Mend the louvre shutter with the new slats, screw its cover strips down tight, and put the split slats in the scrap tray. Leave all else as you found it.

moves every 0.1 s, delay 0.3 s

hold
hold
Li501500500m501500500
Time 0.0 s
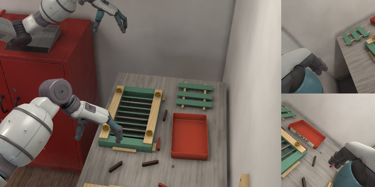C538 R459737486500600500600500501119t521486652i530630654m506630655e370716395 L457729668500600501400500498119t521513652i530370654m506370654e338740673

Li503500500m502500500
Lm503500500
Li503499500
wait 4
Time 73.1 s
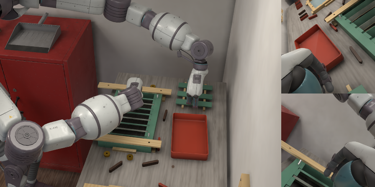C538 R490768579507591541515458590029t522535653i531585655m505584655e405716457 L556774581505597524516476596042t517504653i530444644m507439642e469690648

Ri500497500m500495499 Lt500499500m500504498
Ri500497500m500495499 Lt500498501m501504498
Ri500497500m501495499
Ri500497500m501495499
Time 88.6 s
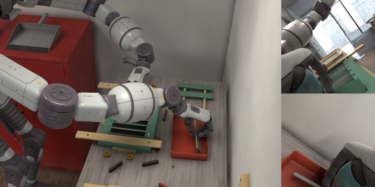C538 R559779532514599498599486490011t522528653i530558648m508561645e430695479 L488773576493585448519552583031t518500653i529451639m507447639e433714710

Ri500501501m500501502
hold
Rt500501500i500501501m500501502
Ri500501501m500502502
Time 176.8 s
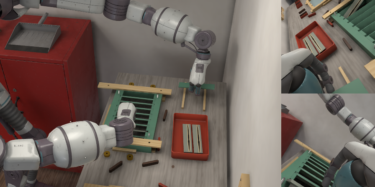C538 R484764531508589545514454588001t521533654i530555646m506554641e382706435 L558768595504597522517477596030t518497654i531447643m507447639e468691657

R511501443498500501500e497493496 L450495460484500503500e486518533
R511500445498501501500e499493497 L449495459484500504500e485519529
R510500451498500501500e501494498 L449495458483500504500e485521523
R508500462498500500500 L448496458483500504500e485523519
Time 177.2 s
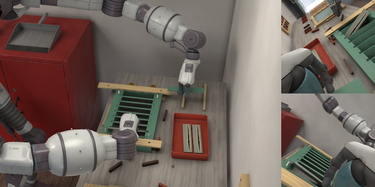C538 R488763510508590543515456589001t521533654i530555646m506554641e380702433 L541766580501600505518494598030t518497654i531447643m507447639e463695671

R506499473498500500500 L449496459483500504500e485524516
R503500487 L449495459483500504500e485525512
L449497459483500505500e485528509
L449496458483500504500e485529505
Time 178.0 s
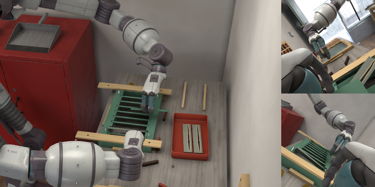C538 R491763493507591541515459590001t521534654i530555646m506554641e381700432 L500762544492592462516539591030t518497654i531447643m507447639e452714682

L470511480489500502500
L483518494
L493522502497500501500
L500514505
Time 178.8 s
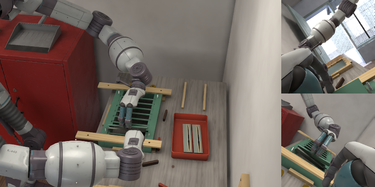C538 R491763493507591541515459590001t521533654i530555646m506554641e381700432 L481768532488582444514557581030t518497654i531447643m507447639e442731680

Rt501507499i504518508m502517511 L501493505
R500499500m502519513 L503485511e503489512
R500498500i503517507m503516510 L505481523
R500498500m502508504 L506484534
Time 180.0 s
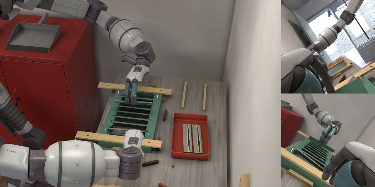C538 R490763494506591541515458590014t522540653i533575654m509575654e381700432 L487758565489582444514557581030t518497654i531447643m507447639e433721704

R486499549507490510500 L503500514
R484501552507489511500e522512518
R485504550506490510500e520512518
R488509543505492507500e517512517
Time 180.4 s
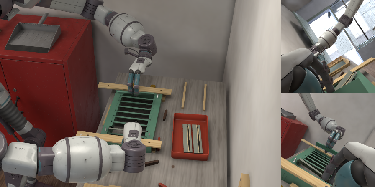C538 R485763509492588547509453588014t522540653i533575654m509575654e387704437 L489759577489582444514557581030t518497654i531447643m507447639e429719710

R490514531503496505500
R494513520502498502500
R497508509 L500500499
hold
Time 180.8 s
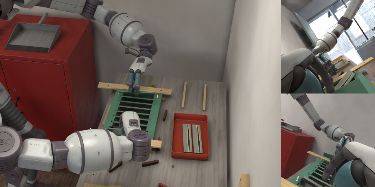C538 R479766527477583551505448585014t522540653i533575654m509575654e393708443 L489759577488582444514557581030t518497654i531447643m507447639e429719710

hold
R500500500
hold
R499502502
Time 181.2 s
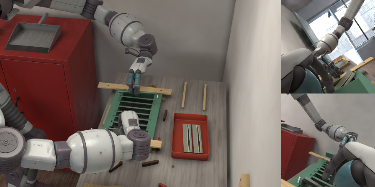C538 R479768530476582552505448585014t522540653i533575654m509575654e394710445 L489759577488582444514557581030t518497654i531447643m507447639e429719710

R498505505
R497508508
R497509510
R497509510500501500500
R498508509
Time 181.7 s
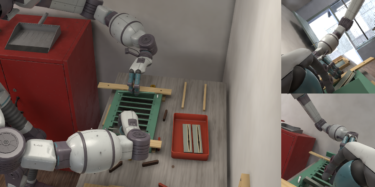C538 R478770531476582552505448585014t522540653i533575654m509575654e394711445 L489759577488582444514557581030t518497654i531447643m507447639e429719710

R498507508
R498506507
R498506506
R499505504t499499500
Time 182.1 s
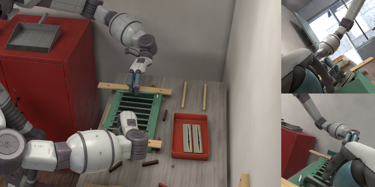C538 R477773535477582552506448585013t522541653i533575654m509575654e393713446 L489759577488582444514557581030t518497654i531447643m507447639e429719710

R499504503t499497500e502498501
Re502498500
hold
Rt499496501
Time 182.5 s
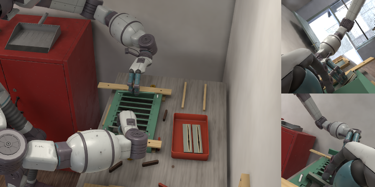C538 R476775537477582552506448585010t522544652i533575654m509575654e394714447 L489759577488582444514557581030t518497654i531447643m507447639e429719710

Rt499495502
Rt499496501i501499500m500499500
Rt500501501i501496500m500496500
Rt500503500
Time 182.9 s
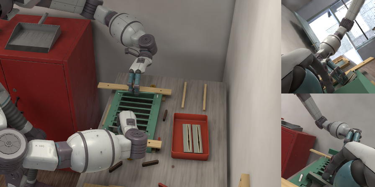C538 R476775537477582552505448585011t521543653i533575654m509575654e394714447 L489759577488582444514557581030t518497654i531447643m507447639e429719710

Ri500495500m500496500
Rt500504500i500495500m500496500
Rt500498500i499500500m500496500
Rt500503499i499498499m500500499
Rt501510497i498495498m500497498
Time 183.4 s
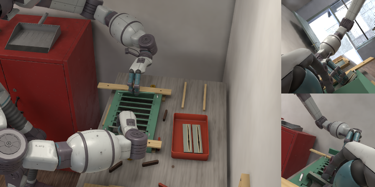C538 R476775537477582552506448585005t522545653i534571655m509571654e394714447 L489759577488582444514557581030t518497654i531447643m507447639e429719710

Rt502518494i498492497m500495497
Rt502517494i498491497m499493497
Rt502517494i499490497m499492497
hold
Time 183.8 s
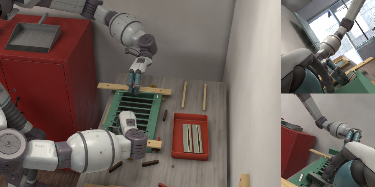C538 R476775537477582552506448585003t522547653i533570655m509570654e394714447 L489759577488582444514557581030t518497654i531447643m507447639e429719710

hold
hold
R499499499500501499500
R499497497499502498500
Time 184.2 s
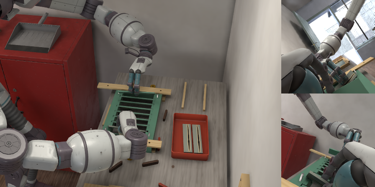C538 R476775537477582552506448585002t522547652i534570655m509569654e394714447 L489759577488582444514557581030t518497654i531447643m507447639e429719710

R498495496499503496500
R498494495499504495500
R496494495499505493500
R496492495499507492500
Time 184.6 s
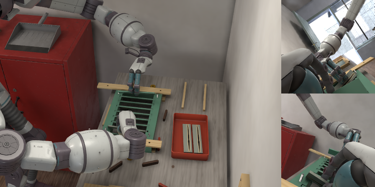C538 R476774536480583552506448585001t522548652i534569655m509569654e392713445 L489759577488582444514557581030t518497654i531447643m507447639e429719710

R496491495499507491500
R497491495499507491500
R498490497499506492500
R499489498499506493500
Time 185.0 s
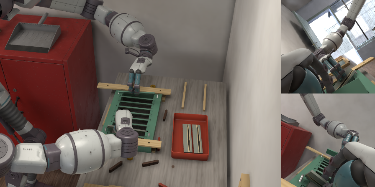C538 R475771534493585552508449585001t522548652i534569655m509569654e384712439 L489759577488582444514557581030t518497654i531447643m507447639e429719710

R500488500499504495500e490491490
R500489500500503497500e494492493
R501492501
R500496500
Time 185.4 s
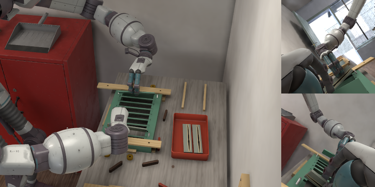C538 R475767533505586550510450586001t522548652i534569655m509569654e377709434 L489759577488582444514557581030t518497654i531447643m507447639e429719710

hold
hold
hold
R502495495499500500500
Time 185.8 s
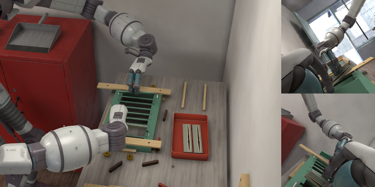C538 R475765534507586550511449585001t522548652i534569655m509569654e377708433 L489759577488582444514557581030t518497654i531447643m507447639e429719710

R505490487
R511491471498501500500
R516498458497501501500e500491496 L500499499
R521502447496502501500e503490497 L499494493
R523502442496502501500e505490499 L497489484
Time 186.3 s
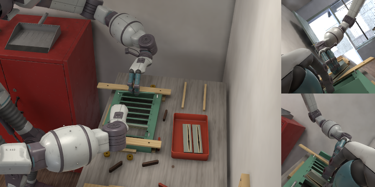C538 R477762530507587550511450586001t522548652i534569655m509569654e376706432 L489759577488582444514557581030t518497654i531447643m507447639e429719710

R522502442496502501500e506492500 L494492468
R520502447496501500500e508493501 L491500452
R516502459496501500500 L488505440
R511501471 L489504436e521511460
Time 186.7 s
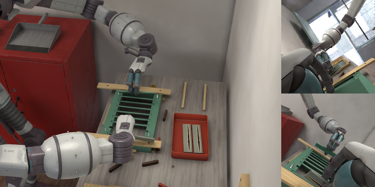C538 R485763509507589545513454588001t522548652i534569655m509569654e378702432 L488756573488582444514557581030t518497654i531447643m507447639e432719707

R506500485498500500500 L488505435e521509458
L489506438e520509458
L489512450e514511463
R500500501499501500500 L493517465500500499500
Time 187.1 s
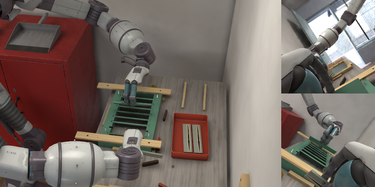C538 R491764493508590542514457589001t522548652i534569655m509569654e380701432 L484758549488582444514557581030t518497654i531447643m507447639e440724692

L497521485
L500522499
L501515505
hold
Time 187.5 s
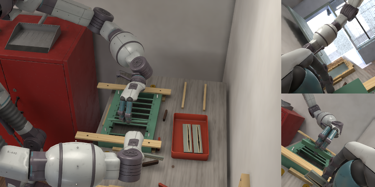C538 R491764492508591541515458590001t522548652i534569655m509569654e380701432 L481763530488582444515557581030t518497654i531447643m507447639e444729680

L500501501
hold
Rt501516494
hold
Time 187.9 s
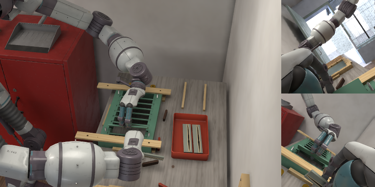C538 R491763493508591541515459590001t522548652i534569655m509569654e380701432 L481768531488582444515557581030t518497654i531447643m507447639e442731680

hold
L500499501
hold
hold
hold
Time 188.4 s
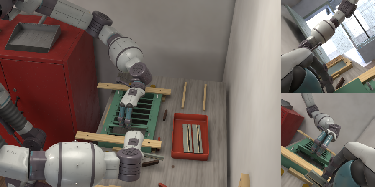C538 R491764493508591541515459590001t521548652i534569655m509569654e380701432 L481768532488582444515557581030t518497654i531447643m507447639e442731680

R505498505498504501500 L500504500499502501500
R512496512495509503500 L500508501499503501500
R520494522492516505500 L500510501
R526493529491521505500e509481498 L500507501
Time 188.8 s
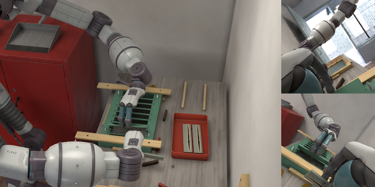C538 R492764493508591540517459590001t521548652i534569655m509569654e380701432 L481768532488582444516557580030t518497654i531447643m507447639e442731680

R531491533490525504500e513474499 L498504501
R533492534490527503500e519470502 L496502502
R529493531492525501500e520469504 L497501501
R525495526494522499500e520469505 L499502501500500501500
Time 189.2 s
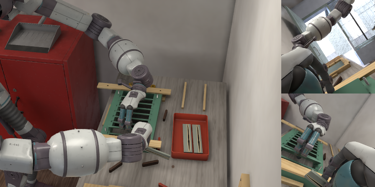C538 R502762503510596526543473586001t521548652i534569655m509569654e385694432 L481771532486581444517558580030t518497654i531447643m507447639e441734679

R522497523496520498500e522467507 L500502500500500502500
R519498521496518498500e524469510
R518498520497516497500e520481511 L500501500500500502500i499502499
R517498519497516497500e515499511 L500501500
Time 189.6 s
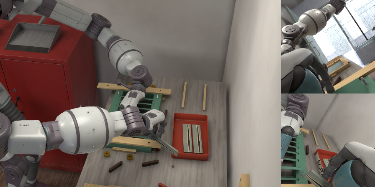C538 R513760513514598513569481570001t521548652i534569655m509569654e394681435 L480772532485581444516558580030t518497654i531447643m507447639e440734679

R517500520497516497500e513514512
R519500520497518496500e513524514 L500502498501500501500
R521501522497519495500 L500502498
R523501524498521493500t502515495m499492496 L500503498
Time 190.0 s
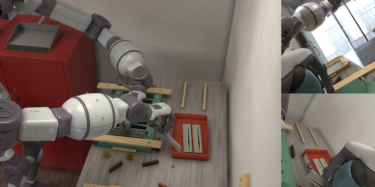C538 R520759521519598505582481554001t521548652i534569655m509569654e401679439 L480772532484581444515558580030t518497654i530447643m507447639e440734678

R526503527498524491500 L501504500499501500500
R528504529497527489500e524545539 L501504501
R528506529497527488500e527542545 L501504501
R526507527498525487500e525538546
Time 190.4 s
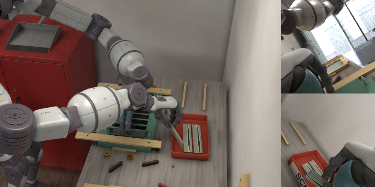C538 R529760530527596496593476529001t521548652i534569655m508569654e407692448 L480772532483581445515558580030t518497654i530447643m507447639e441734678

R519513520498519490500
R510511511498511493500
R504506502
hold
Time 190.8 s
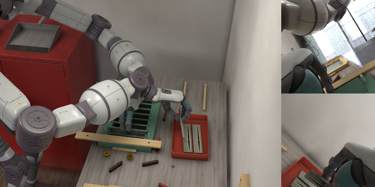C538 R540763541537592484593463499001t521548652i534569655m508569654e417707465 L481773533483581444515558580030t519497654i530447643m507447639e441734678

hold
hold
hold
Re504490499
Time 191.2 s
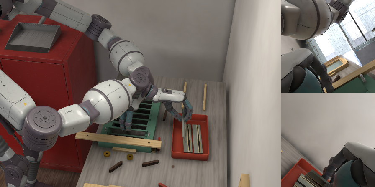C538 R541764541539590481591460496001t521548652i534569655m508569654e417709468 L481773533483581444515558580030t519498654i530447643m507448638e441734678

R500500500e509477498
Re512467497
Re513465499
Re513465500
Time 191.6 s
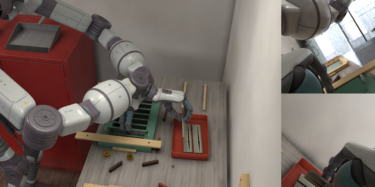C538 R541764541539590481591459496001t521548652i534569655m508569654e419705467 L481773533483581444515558580030t519498654i530447643m507448638e441734678

R500500500e513464502
Re513464504
Re513464506
R500500499e513464508
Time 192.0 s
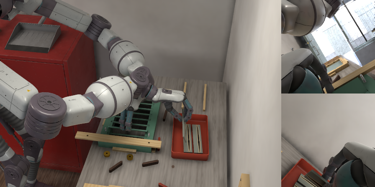C538 R541764541539590481591459496001t521548652i534569655m508569654e424692467 L481773533483581444515558580030t519498654i530447643m507448638e440734678

Re513464510
Re512464512
Re512465514
Re511465516 Le501498500
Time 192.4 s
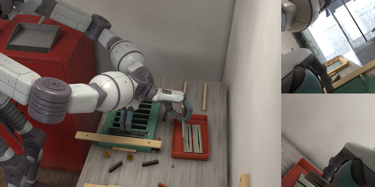C538 R541764541540590481591459496001t521548652i534569655m508569654e429677470 L481773533483581444515558580030t519498654i530447643m507448638e441734678

Re511466518
Re511466521
R500500499e510467522
Re509468523
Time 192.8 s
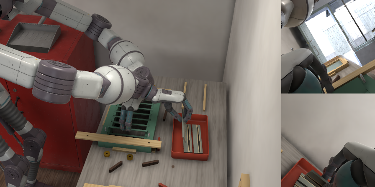C538 R541764541540590481591459496001t521548652i534569655m508569654e434664477 L481773533483581444515558580030t519498654i530447643m507448638e441733678

Re509468527
R502503498500501503500e508477524
R507507497500502507500e506491516
R510516496501503511500
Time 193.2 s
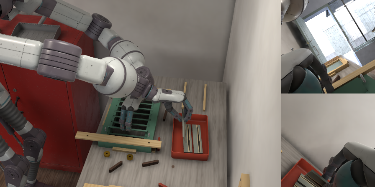C538 R541764541539590482591459496001t521548652i534569655m508569654e438651486 L481773533482581444515558580030t519498654i530447643m507448638e441733678

R511522497501503511500
R509523497501502508500e506512513
R503523499e504517507
R501515500e501517499
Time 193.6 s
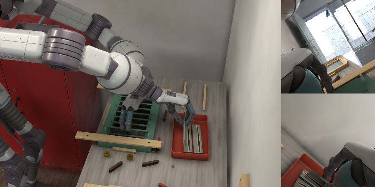C538 R544770540528594481595470492001t521548652i534569655m508569654e440651492 L481773533482581444515558580030t519498654i530447643m507448638e441733678

R499509500e499512496
Ri497491496m500493496e499504497
hold
hold
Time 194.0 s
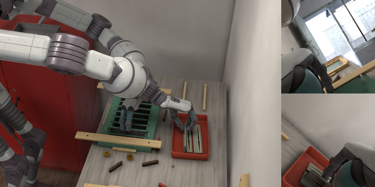C538 R544777540524595481596474492001t521548652i534569655m508569654e441657493 L481773533482581444515558580030t519498654i530447643m507448638e441733678

Rt501512496i499493497m500494497
R500500499t500504499i500497499m500498499
Rt500499500i501500500m499500500
Ri500501500m499500500
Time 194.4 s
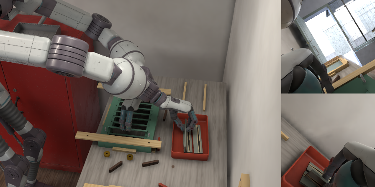C538 R544777540524595481596474492001t521548652i533569654m509569654e441657493 L481773533483581444515558580030t519498654i530447643m507448638e441733678

Rt500499500m500501500
Ri499501500
Rt500498500i500503500m500503500
Rt500493500i500507500m500507500
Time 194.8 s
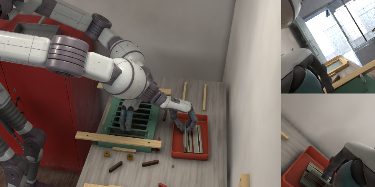C538 R544777540525595481596474492005t521545653i534570654m508570654e441657493 L481773533483581444515558580030t519498654i530447643m507448638e441733678

Rt500489500i500510500m500510500
Rt500492500
hold
hold
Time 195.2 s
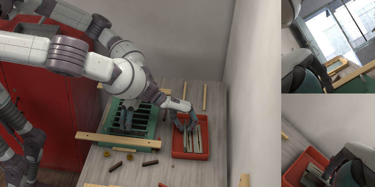C538 R544777540525595481596474492017t521540653i533576654m509576654e441657493 L481773533483581444515558580030t519498654i530447643m507448638e441733678

hold
hold
hold
Lt499504500i500501500m500501500
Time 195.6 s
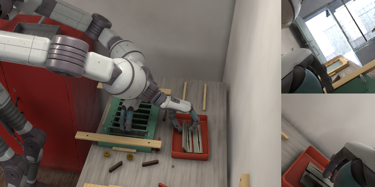C538 R544777540525595481596474492025t521535653i533581654m509581654e441657493 L481773533483581444515558580030t519498654i530447643m507448638e441733678

Lt499502500i500501500m500501500
Lt499500501i500500499m500500499
Lt499499501i500499500m500499500
hold
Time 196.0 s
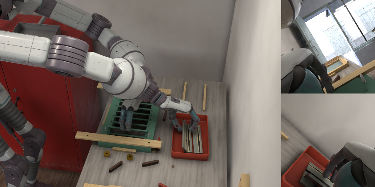C538 R544777540525595481596474492025t521535653i533581654m509581654e441657493 L481773533482581444515558580033t518501654i530447643m507448638e441733678

Lt498505499
Lt497511497
Lt497510497
Lt499506498
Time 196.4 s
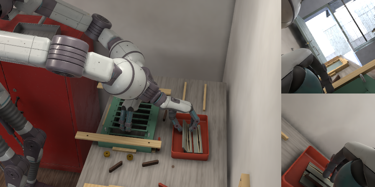C538 R544777540525595481596474492025t521535653i533581654m509581654e441657493 L481773533483581444515558580036t517502654i530446643m507447638e441734678

Lt500505498
hold
Lt500504499
Lt499503499
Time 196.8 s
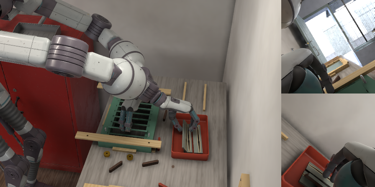C538 R544777539525595482596474491025t521535653i533581654m509581654e441657493 L480773532482581444515558580040t516507653i530446643m507447638e441734678

R500496500e499500496 L502500503t499502499
R500487500e496500489 L502497505t498502499
R500477500e492500480 L502493507t498503499
R500468500e489501474 L502488509t498505499
R495469499501497502500e486502468 L501483509t499503500
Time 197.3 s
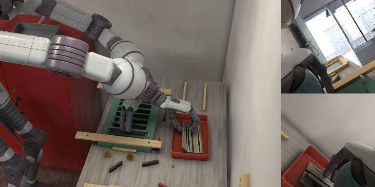C538 R544776540525595481596474491025t521535653i533581654m509581654e440657491 L481773532482581444515558580038t516505653i530446643m507447638e441733678

R489471496501492503500e481502461 L502475509t500502500
R488479496501491503500e482502466 L502476508t501503500
R492490497e490502481 L500486504
L500497501
